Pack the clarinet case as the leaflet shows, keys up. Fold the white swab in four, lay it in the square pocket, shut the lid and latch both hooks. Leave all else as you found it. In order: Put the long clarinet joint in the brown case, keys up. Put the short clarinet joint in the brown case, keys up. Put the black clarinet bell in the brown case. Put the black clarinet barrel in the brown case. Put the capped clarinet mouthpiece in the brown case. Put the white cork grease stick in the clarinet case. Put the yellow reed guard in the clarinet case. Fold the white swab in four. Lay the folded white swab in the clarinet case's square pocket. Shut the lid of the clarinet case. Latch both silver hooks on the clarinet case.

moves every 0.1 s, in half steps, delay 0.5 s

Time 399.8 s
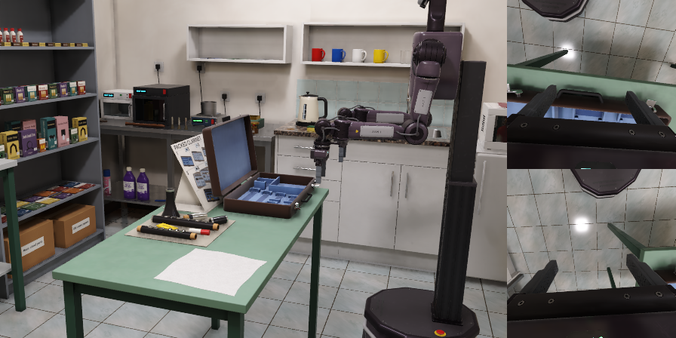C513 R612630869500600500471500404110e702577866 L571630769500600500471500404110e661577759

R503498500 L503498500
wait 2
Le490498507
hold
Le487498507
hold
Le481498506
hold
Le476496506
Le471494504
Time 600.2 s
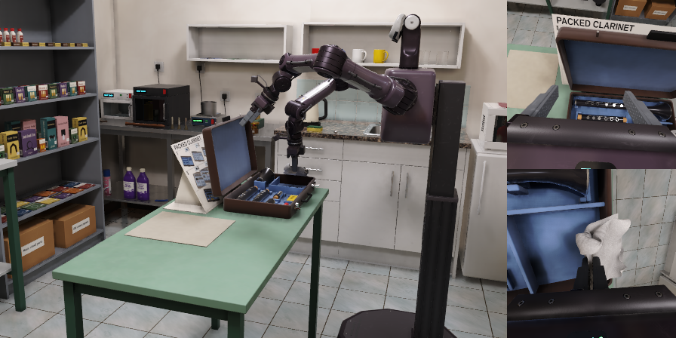C513 R549638828508597522532476592004e596534843 L491570767438576521532500595104e560506686

R495528477497498503512 L478484583503500506500
R498514489 L483488562503500506500
R502498496 L491490541
R500470492 L496494520
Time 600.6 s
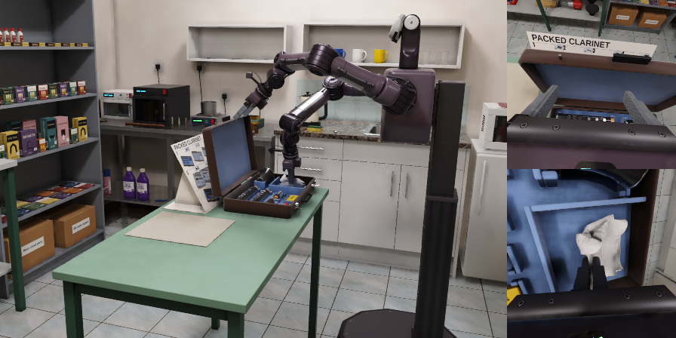C513 R546647818510596528532471590004e592541832 L485567786435573522533500595104e558506701

R502442485
R516428485498500507500
R534428490497498514500e519434556
R557448502495498521500e533438578
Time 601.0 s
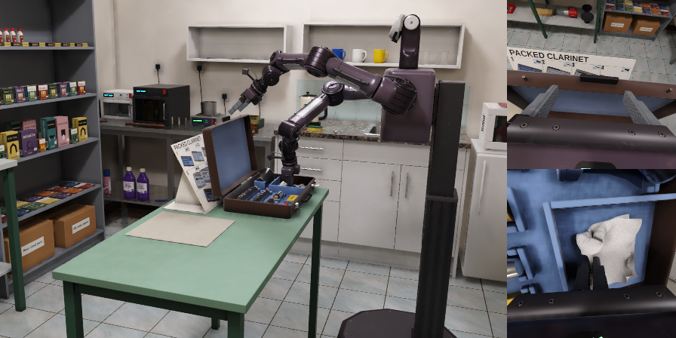C513 R544653813509596526531472591004e591545827 L480564804433570523533500595104e559509720

R574472513493498525500
R584482518492496529500
R587482518490496531500
R586490516492496532500
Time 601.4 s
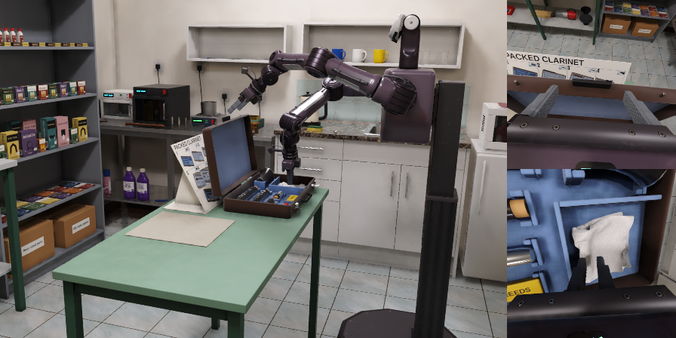C513 R545643811506596526532473591016e591539832 L479564806432570524533500595104e560509723

R580502516494494532484
R569518516500496533500
R557532515501498534500e552552550
R540538514503498530500e562566547
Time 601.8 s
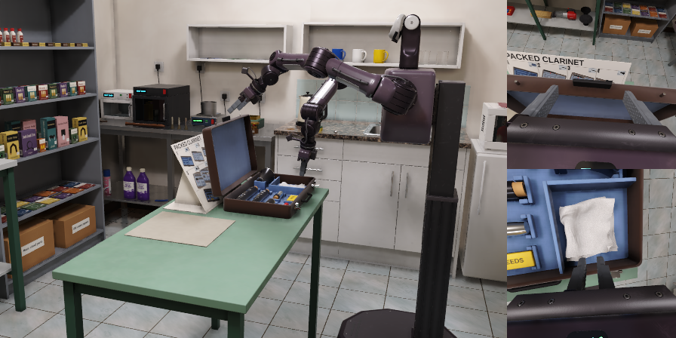C513 R561634814484597520534486593016e606528856 L479564807432570524533500595104e560509723

R528542515505498523500e554552535
R521542511506498519500e522524512
R514532509505500514500e500504503
R507520505502500511500e499500499
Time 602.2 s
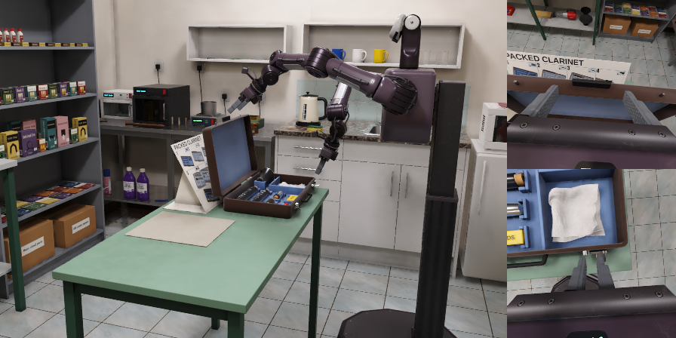C513 R576635817462591517534496594009e615530866 L480564807432570524533500595104e560509723

R503520492501498510500e518526511
R503518497501498510500e549554520
R505510512503500506500e547542519
Re521516508
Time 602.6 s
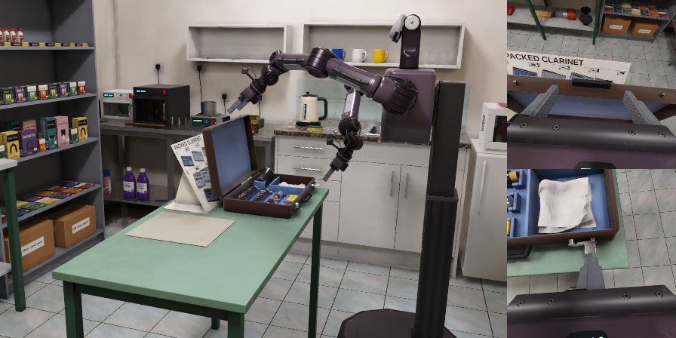C513 R583645820446582519533500594000e625541873 L480564807432570524533500595104e560510723

R499498499500500503500
hold
hold
hold
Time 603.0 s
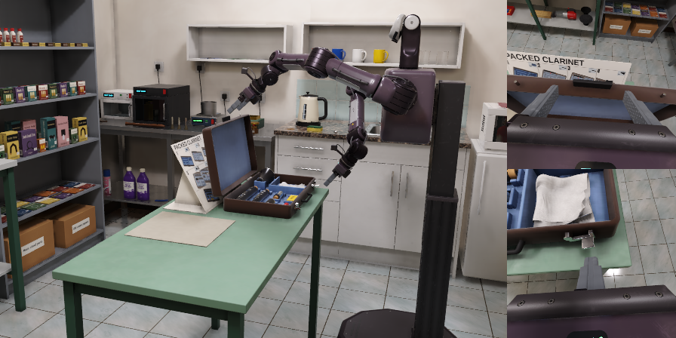C513 R585650822440577521533500594000e632548876 L479564806432570524533500595104e560510723

hold
hold
R504498496e513508505 L504496496
hold
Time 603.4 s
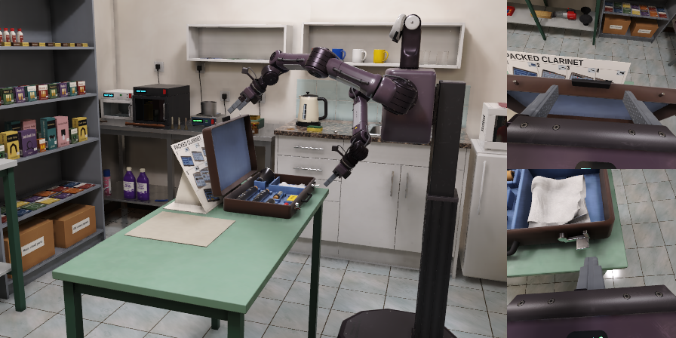C513 R585650822439577521533500594000e632548876 L479564807432570524533500595104e560510723

hold
R503498497
hold
L496506498
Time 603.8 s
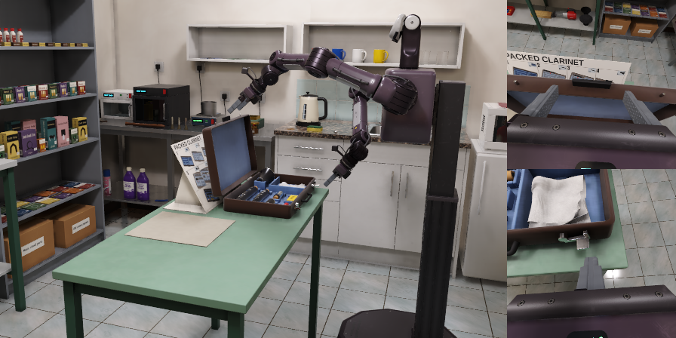C513 R585650822439577521533500594000e631548876 L480564807432570524533500595104e560510723

L476528506
L460544512
L461542511
L473528506
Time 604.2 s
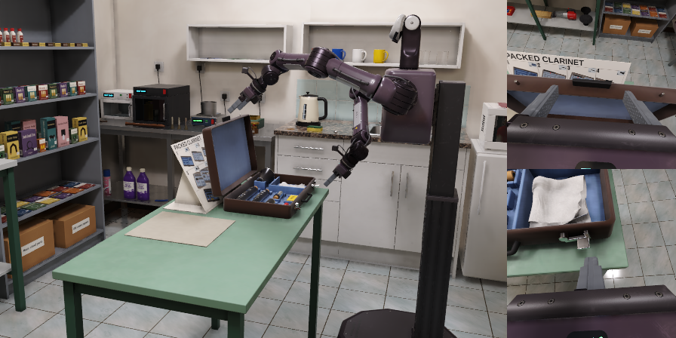C513 R585650822439577521533500594000e632548876 L480564807432570524533500595104e560510723

L490512501
L502500496
hold
L503496494500500500467
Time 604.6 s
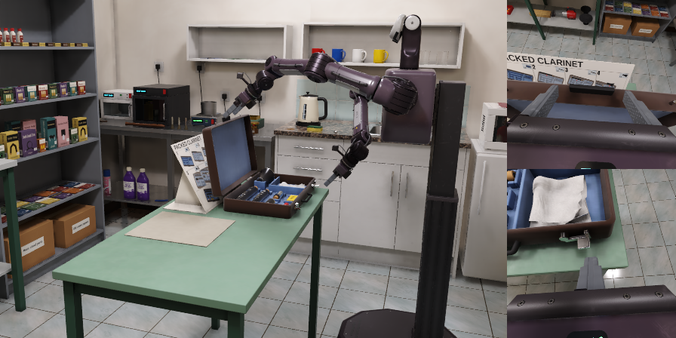C513 R585650822439577521533500594000e632548876 L472572809432570523533500595104e560516730

hold
hold
hold
hold
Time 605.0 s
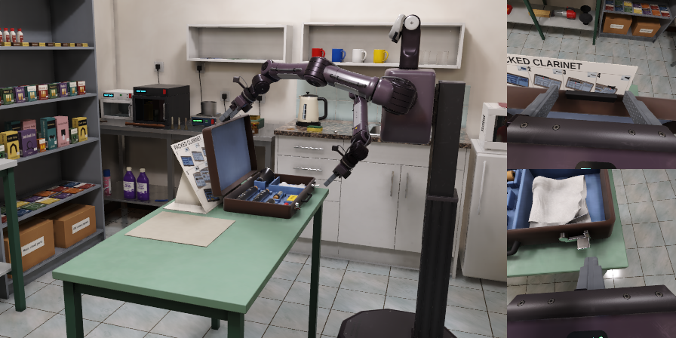C513 R585650822439577521533500594000e632548876 L471573810432570524533500595104e560518731

hold
hold
hold
L506498495
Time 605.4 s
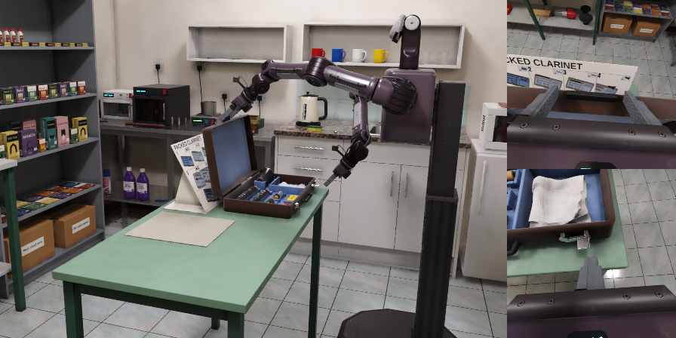C513 R585650822439577521533500594000e632548876 L471573810432570523533500595096e560518731

L519494491
L536492483
L555488477500500497500e494472467
L572490472499500496500
L585494468499500496500
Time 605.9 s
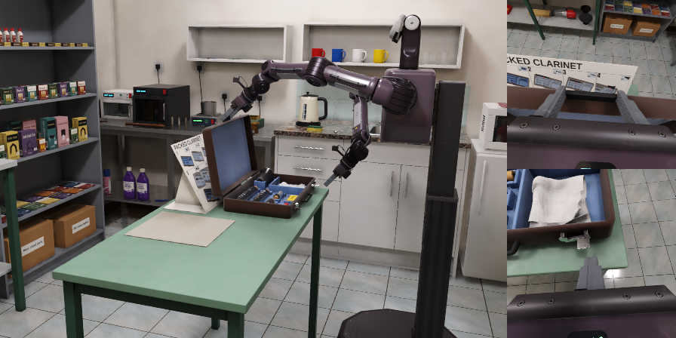C513 R585650822439577521533500594000e632548876 L471573810432570524533500594080e560518731

L595500464499500493500
L598508465498500491500
L596514463
L595522464499500493500e501490472
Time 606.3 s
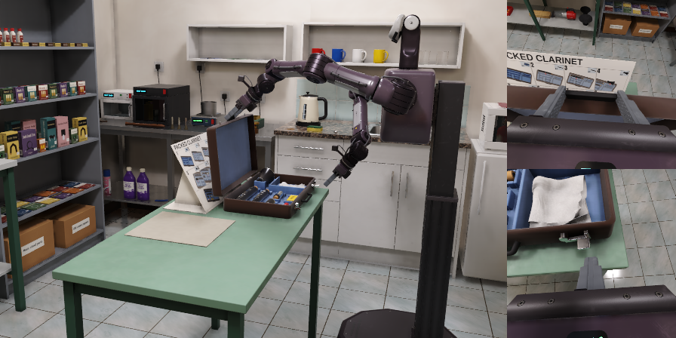C513 R585650822439577521533500594000e632548876 L477572808432569524533500594080e559513724

L593530466499500493500e502492479
L593538466497500494500
L589544467499500493500
L583550470e503494503
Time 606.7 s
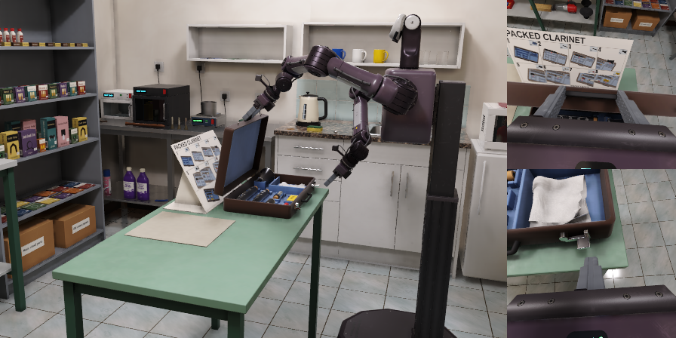C513 R585650822439577521533500594000e632548876 L500572800434572523533500594080e558507711

L581556469497500494500e505488514
L578564472497500494500e503496521
L573570473499500496500e504496531
L566576475499500496500e501508537
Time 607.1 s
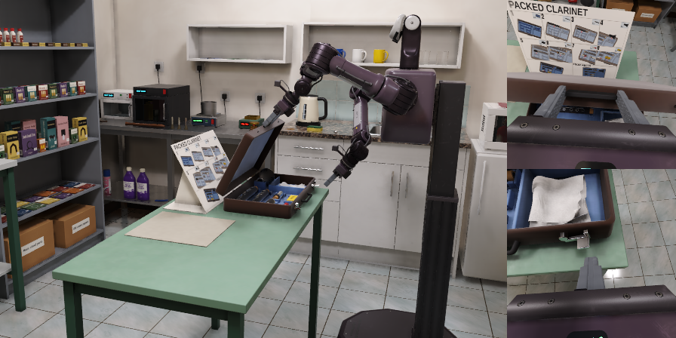C513 R585650822439577521533500594000e632548876 L518577794436573522533500594080e558506707

L560580477499500493500e494526538
L555586480
L548586481499500496500
L537582485499500496500
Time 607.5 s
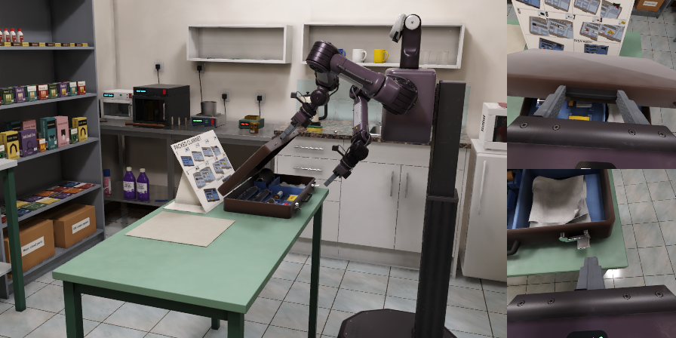C513 R585650822439577521533500594000e632548876 L537591787438576521533500594080e559504711

L532576487499500496500
L523570490499500496500
L519566491499500496500e490558509
L513558493499500496500e493550507
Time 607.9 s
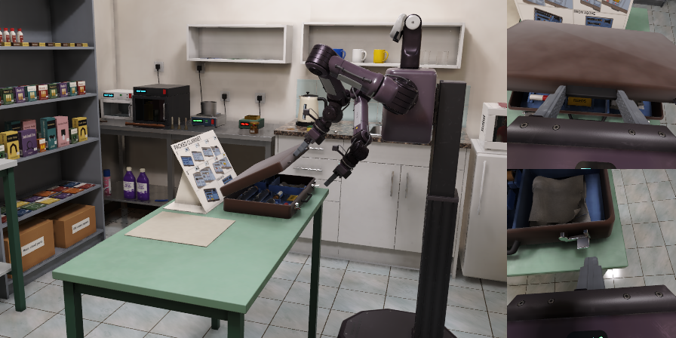C513 R585650822439576521533500594000e632548876 L549607783441578521533500594080e558509718

L510552493
L507540496500500497500
L504532496
L503518497
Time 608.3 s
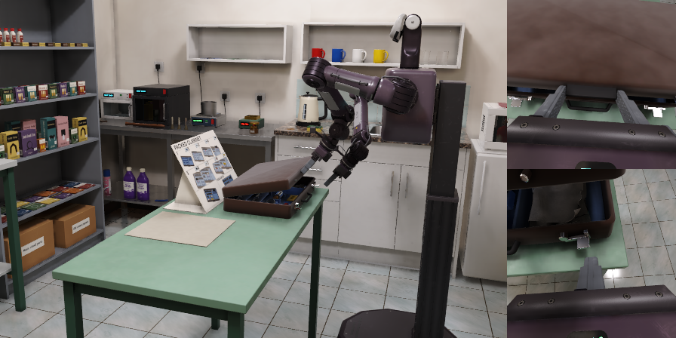C513 R585650822439577521533500594000e632548876 L556626780443579520533500594080e557524727

L500508497500500497522
L500502497
hold
hold
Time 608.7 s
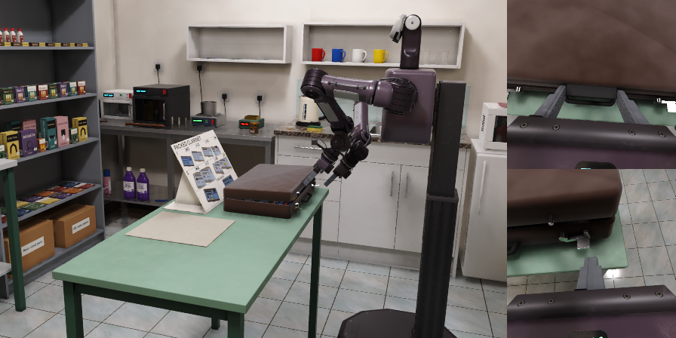C513 R585650822439577521533500594000e632548876 L558636779444580520533500594080e556530729

hold
hold
L510490496
L525468488
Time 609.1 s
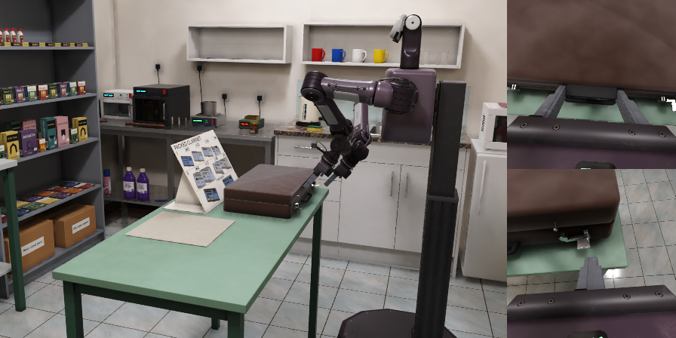C513 R585650822439576521533500594000e632548876 L559639779444581519533500594089e556531729

L531458472500500503500
L514484438
L493516409501500504460
L482532397503500503460e474518415
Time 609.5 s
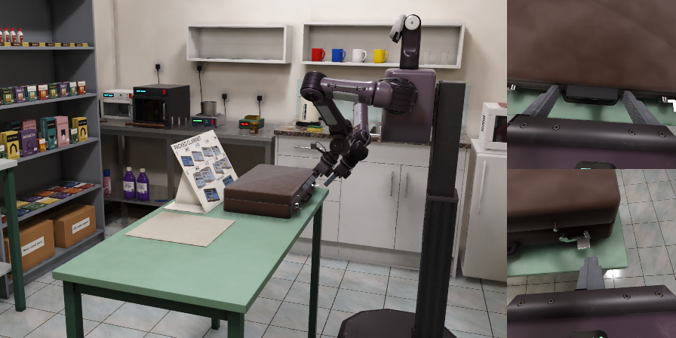C513 R585650822439577521533500594000e632548876 L558639779445581519533500594102e556531729

L480536401503500503460e475528387
L481534411e485520383
Re507502502 L486530420500500503460e498504394
L494524440501500501460e505510378
